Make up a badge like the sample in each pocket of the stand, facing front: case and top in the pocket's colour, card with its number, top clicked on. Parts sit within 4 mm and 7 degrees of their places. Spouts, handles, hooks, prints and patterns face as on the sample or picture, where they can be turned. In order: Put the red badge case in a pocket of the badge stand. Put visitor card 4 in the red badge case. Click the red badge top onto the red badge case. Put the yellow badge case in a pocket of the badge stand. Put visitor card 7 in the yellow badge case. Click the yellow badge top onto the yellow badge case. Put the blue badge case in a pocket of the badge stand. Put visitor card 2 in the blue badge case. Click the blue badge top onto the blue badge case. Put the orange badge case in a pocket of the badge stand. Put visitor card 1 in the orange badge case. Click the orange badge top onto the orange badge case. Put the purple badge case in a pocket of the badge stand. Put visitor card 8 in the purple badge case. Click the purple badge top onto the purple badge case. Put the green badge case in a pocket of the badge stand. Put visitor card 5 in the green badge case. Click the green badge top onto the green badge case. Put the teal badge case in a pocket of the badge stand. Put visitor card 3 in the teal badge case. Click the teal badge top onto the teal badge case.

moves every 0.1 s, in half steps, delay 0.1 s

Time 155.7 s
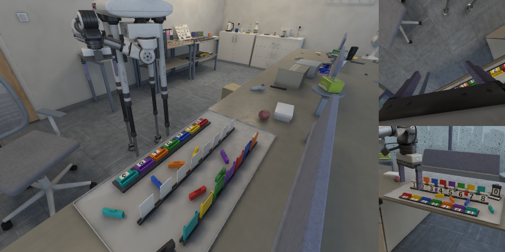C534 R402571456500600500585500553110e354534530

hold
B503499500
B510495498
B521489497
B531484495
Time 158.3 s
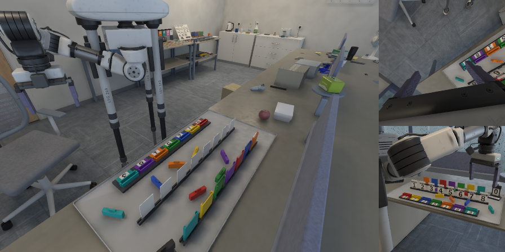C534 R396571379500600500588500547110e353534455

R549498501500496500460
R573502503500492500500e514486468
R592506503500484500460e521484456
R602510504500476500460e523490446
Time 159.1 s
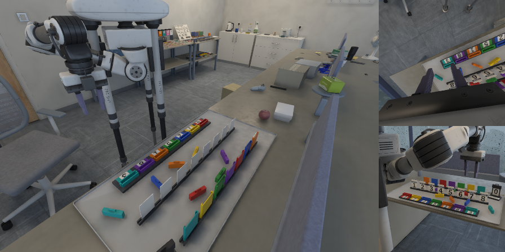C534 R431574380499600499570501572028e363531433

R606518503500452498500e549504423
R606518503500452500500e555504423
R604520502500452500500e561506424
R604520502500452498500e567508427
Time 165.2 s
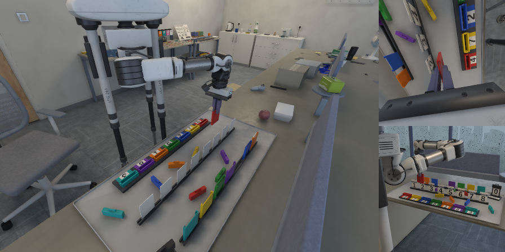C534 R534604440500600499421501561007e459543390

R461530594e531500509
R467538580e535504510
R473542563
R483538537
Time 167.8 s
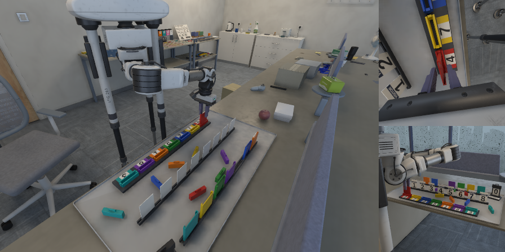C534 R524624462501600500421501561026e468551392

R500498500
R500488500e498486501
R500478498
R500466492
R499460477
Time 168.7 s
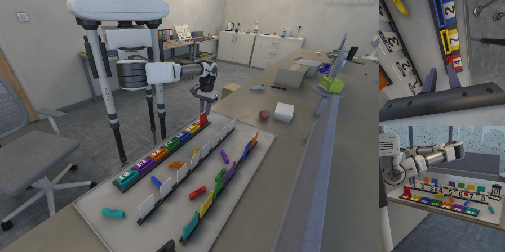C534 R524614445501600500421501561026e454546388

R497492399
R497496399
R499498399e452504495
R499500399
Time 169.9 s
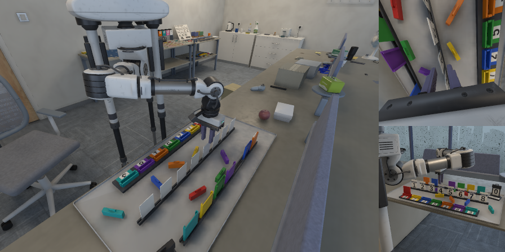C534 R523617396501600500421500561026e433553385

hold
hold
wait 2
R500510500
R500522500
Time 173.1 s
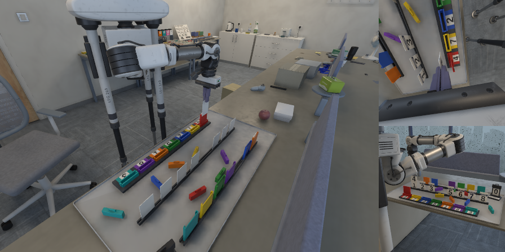C534 R524595453500600500421500561001e460538392

R501512548
R500518518
R499514504
R500506500
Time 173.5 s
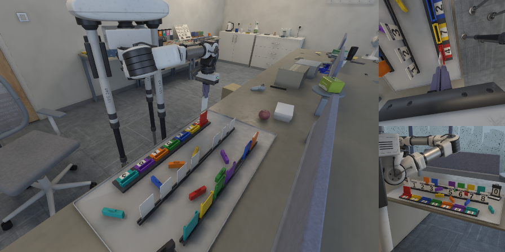C534 R525598462500600500421500561001e465538394

hold
hold
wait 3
R500504500
R498508500
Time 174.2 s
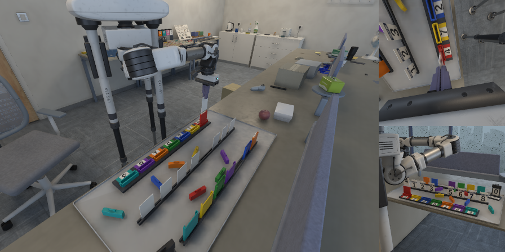C534 R525598462500600500421500561001e465539394

R498508500
R500508500
R500512500
R500520500
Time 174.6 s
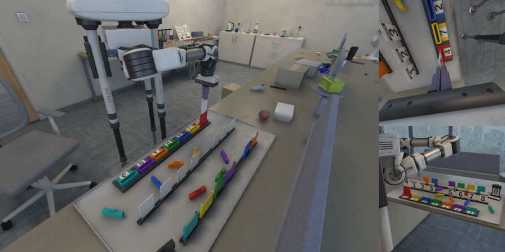C534 R524600462500600500421500561001e465540393

R500532500
R500544500e506512499
R498556500
R498560500
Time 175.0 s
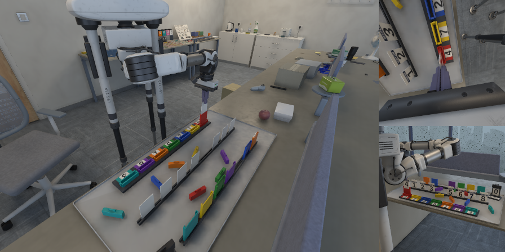C534 R524608462500600500421500561001e466543393

R500554500
R500542500
R500522500
R500506500
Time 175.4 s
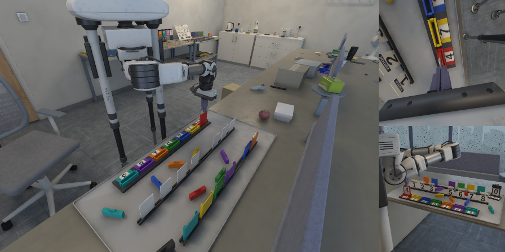C534 R524619462500600500421500561001e467548392

hold
hold
R500500500498500500525
hold
R500500500500500500500
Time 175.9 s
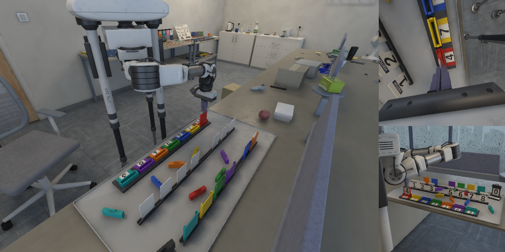C534 R524619462500600499421501561001e468548392

hold
hold
hold
R500494500
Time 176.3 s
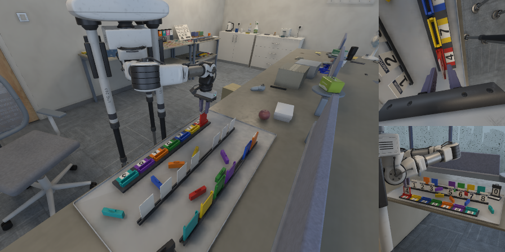C534 R524619461500600500421500561026e468548392

R500484500
R499472487e484482498
R497464469e465480492
R493466441500502500500e444488485
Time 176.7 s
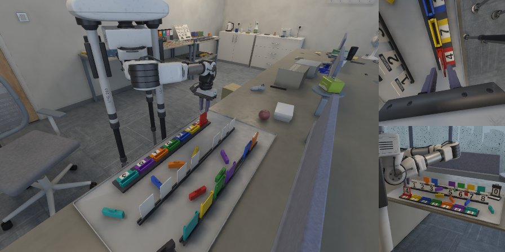C534 R524615460500600500421500561026e464545391

R491476416500504500500e427496481
R491486401500508500500e419506479
R490492397500510500500e422508483
R490498395500510500500e427506489
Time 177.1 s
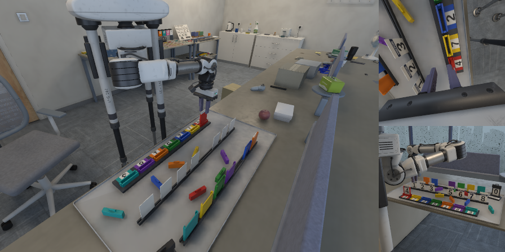C534 R522610441500600500424500565026e447546387

R488502394500510500500e434508493
R488502396500512500500e442512494
R490504397500512502500e451510497
R490508395498510501500e459510499
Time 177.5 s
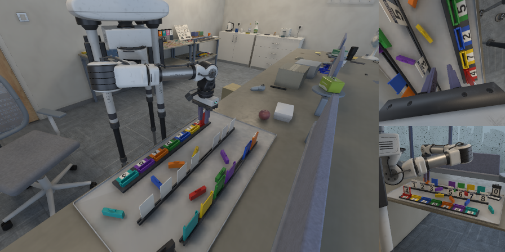C534 R520610418500600501429500571026e434548386

R490508395498510500500e463510499
R490510397498512500500e467508500
R489512399500512500500e475510500
R490514397500510500500
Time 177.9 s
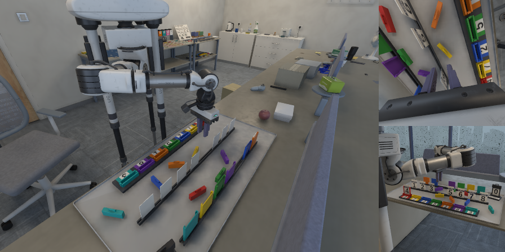C534 R518612395500600500435500576026e427550386

R490516397498510500500
R490520397498510500500
R489522399500510500500e500512498
R489526401498508501500
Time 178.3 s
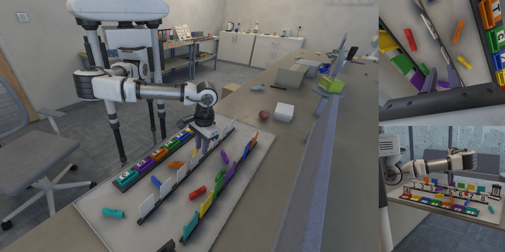C534 R516616373500600501441500581026e426555385

R491530401498506501500
R492540412
R494548429
R497546454
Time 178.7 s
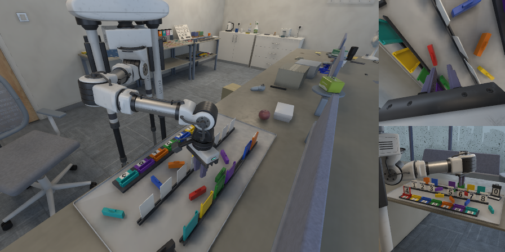C534 R513623353500600501444499583026e430561384

R499534479e506510499
R501522496e498504501
hold
hold
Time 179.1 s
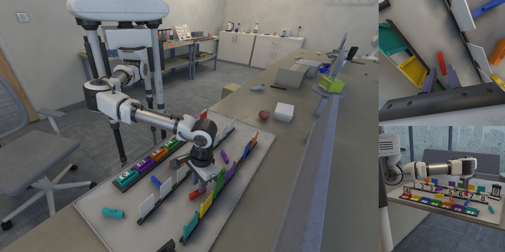C534 R513630348500600500444500583026e431563384

hold
hold
R500500500
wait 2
R500510500
R498520501
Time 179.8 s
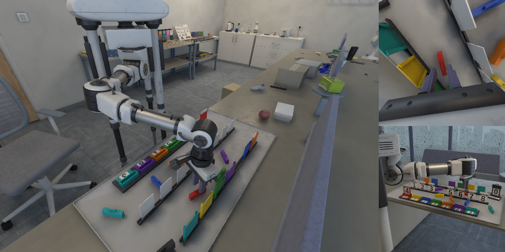C534 R513630348500600500444500583026e431563384

R498530501
R500534500
R500532500
R500524500500500500474
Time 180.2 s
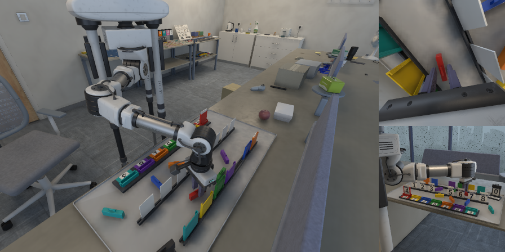C534 R513637348500600500444500583026e431567384

R500514500
R500508500
hold
hold
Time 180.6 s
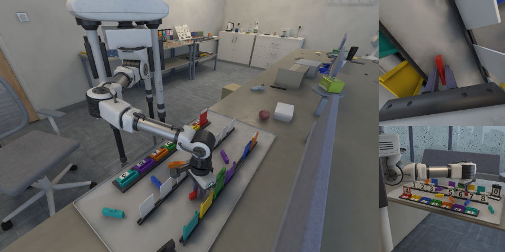C534 R513639348500600500444500583013e431568384

hold
R500488500
R500474502e496480499
R502450511
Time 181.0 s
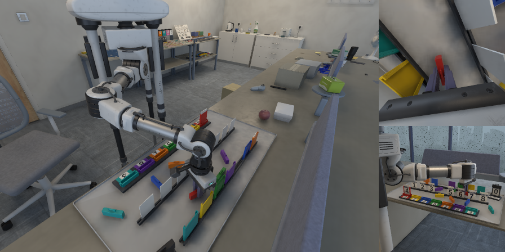C534 R513636349500600500444500583013e431567384

R504432526500498500500
R506428551500496500500e485460503
R509432574500494500500e483458504
R510442589502492500500e486460505
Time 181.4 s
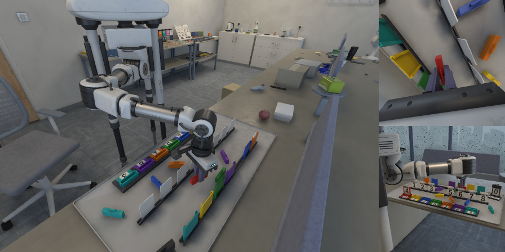C534 R514622359500600499442501582013e427558385

R510454595502490500500e486470505
R511464599502488500500e491478504
R512468604502490500500e497478503
R512474606502490500500e510480502
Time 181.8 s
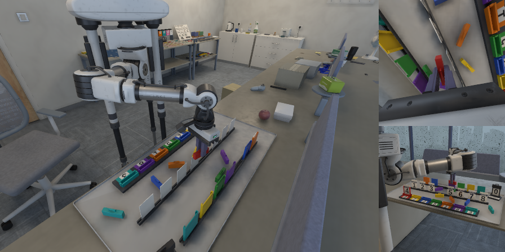C534 R516613380500600500436500577013e426552386

R514478606502488500500e514484501
R514482606500488500500e520486501
R512484606500490500500e522482501
R511486608502490500500e533484502
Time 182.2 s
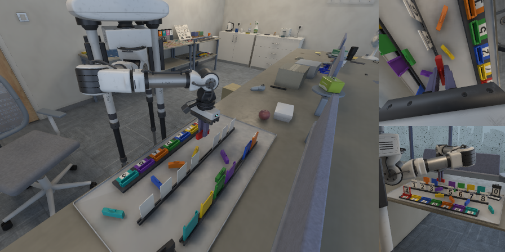C534 R519609404500600499430501571013e430548386

R513488608502490500500e541486501
R514492606502490500500e549486503
R512494606502490500500
R511496608500490498500
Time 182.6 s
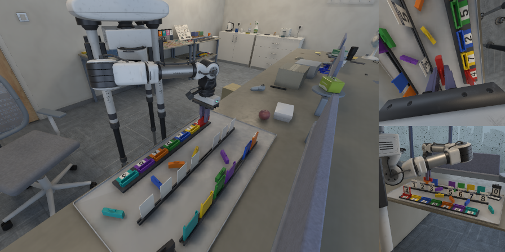C534 R521607427500600500425500566013e441545387

R513498608500490498500
R514500606e576486516
R512502604502496500500e577482520
R510508597
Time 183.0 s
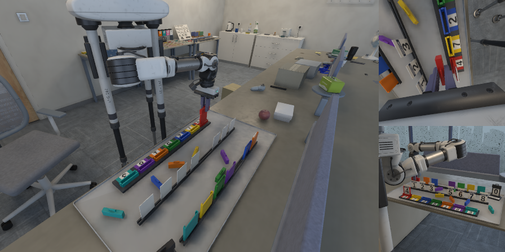C534 R524607450500600500421500562013e457542390

R507512582
R504518550500500500500
R501520521
R501514504
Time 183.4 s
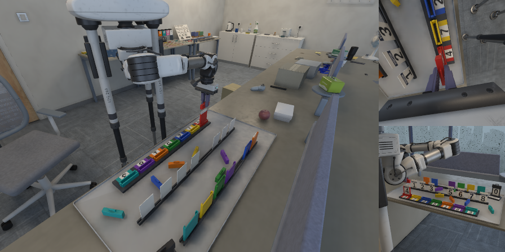C534 R525611462500600500421500561013e467543393

hold
hold
hold
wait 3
R496508499
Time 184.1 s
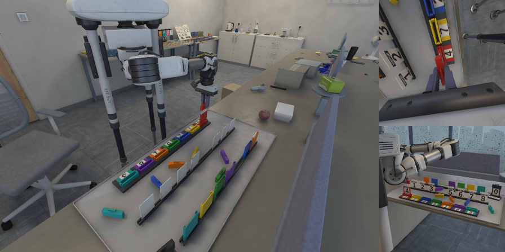C534 R525611462500600500421500561013e467543393

R495516497498498500500
R497520497e499502498
R499522498e500504498
R500524500e504510499
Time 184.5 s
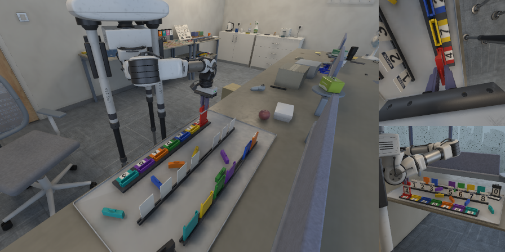C534 R524615462500600499421501561013e467544393

R500526502e503512497
R500526500e504510499
R500524500
R500524500
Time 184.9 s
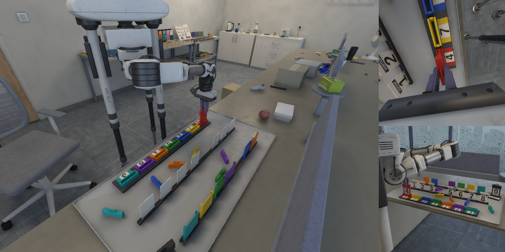C534 R524619462501600499421501561013e468546393

R500530500
R500532498
R500528498
R500512500
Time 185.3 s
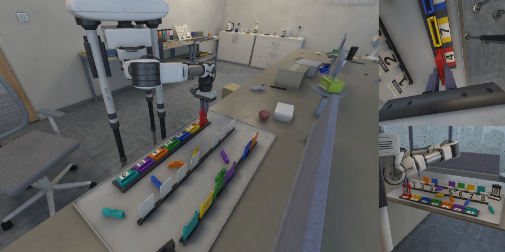C534 R524620462501600499421501561013e468547393

R500496500
R500482500
R500474500
R500480502
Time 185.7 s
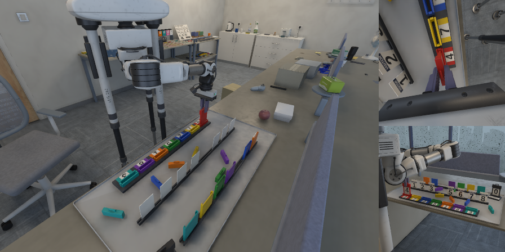C534 R524616462501600499421501561013e468546393

R502490500e498488501
R502496500
hold
hold
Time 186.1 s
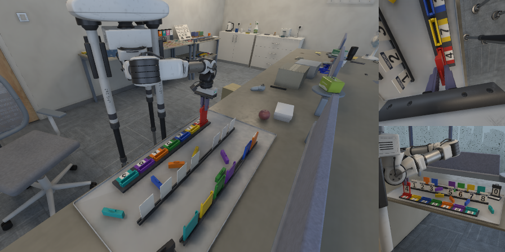C534 R525615462500600499421501561013e468544393

hold
hold
R499508498
R499516498
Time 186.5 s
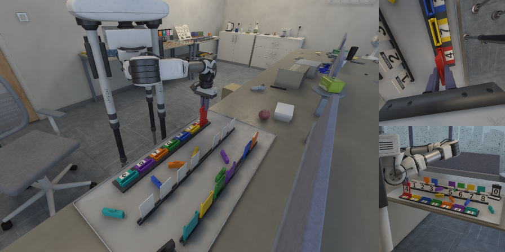C534 R525616462500600499421501561013e467545393

R498518500
R500516500
R500512500
R500508500500500500513
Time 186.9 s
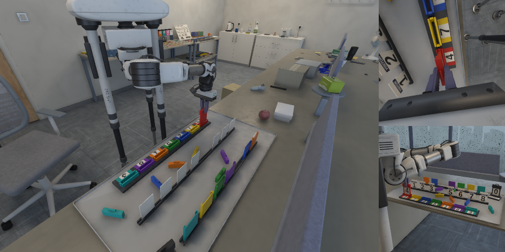C534 R524619462500600499421501561013e468546393

hold
hold
hold
hold
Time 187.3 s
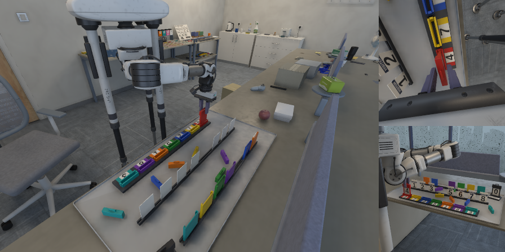C534 R524620462501600499421501561026e468547393

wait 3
R500488500
R500474500
R501458496
R499450485e480474499
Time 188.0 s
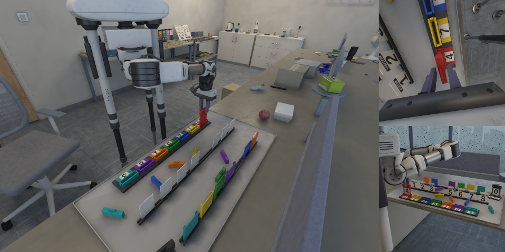C534 R524616462501600499420501561026e467545393

R498456454e455480489
R496470423e433496480
R494484402e423506478
R494490394e423510480
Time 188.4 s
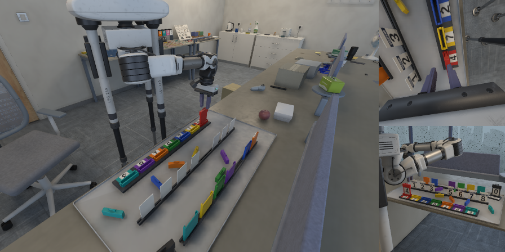C534 R524607450501600499420501561026e454543389

R495496390500500500500e429512485
R495500390e435514489
R495502390500500500500e444514493
R495502390e452514495
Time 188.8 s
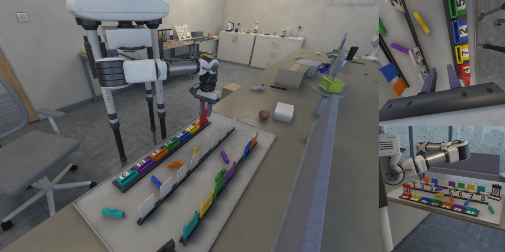C534 R523607426501600500420501561026e439546387

R495502390e460512497
R495504392e468516497
R495506392e474512498
R495508390e484512498
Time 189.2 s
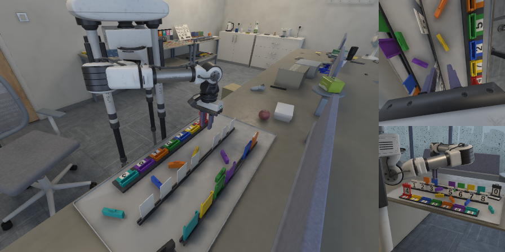C534 R522607402501600500420500561026e432549386

R495508390e490514498
R495510392500502500500e499514498
R495510392e502510499
R495512392
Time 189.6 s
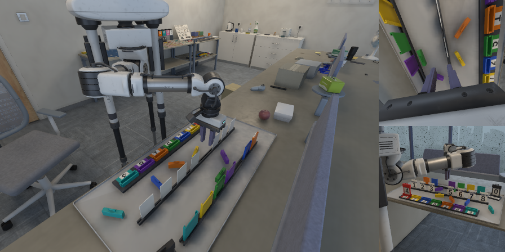C534 R521609378500600501421500561026e431552385

R497512392
R497514392498500501500
R497516392e531512499
R496520394e539510499
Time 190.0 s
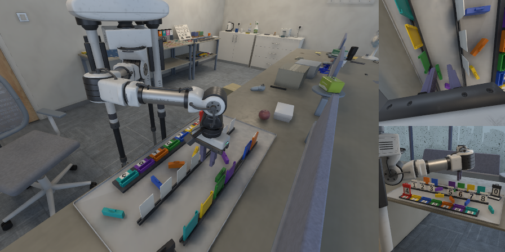C534 R520612354500600501421500561026e436556385

R496522404
R497524419
R500526449
R503524478
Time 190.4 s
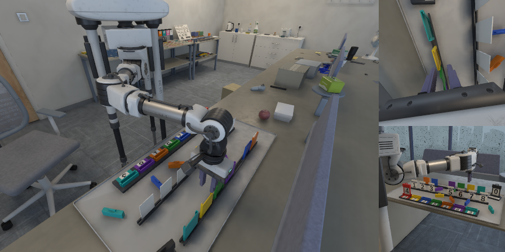C534 R519617335500600501421499561026e444560385

R503512495
R502504500
hold
hold
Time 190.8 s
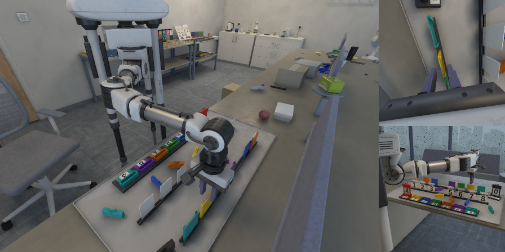C534 R519619333500600500421500561026e444561385

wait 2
R502506500
R502516500
R500526500
R500530500
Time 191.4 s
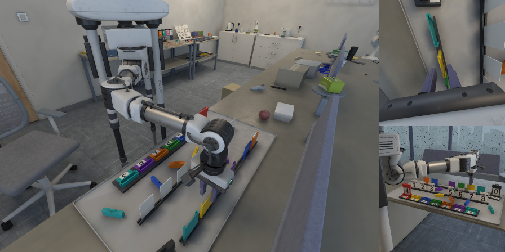C534 R519621333500600500421500561026e445563385

R500526500
R500520500500500500480e504502499
R500512500
R500504500
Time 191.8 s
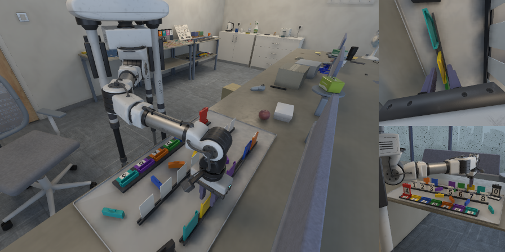C534 R519627333500600500421500561026e445564385

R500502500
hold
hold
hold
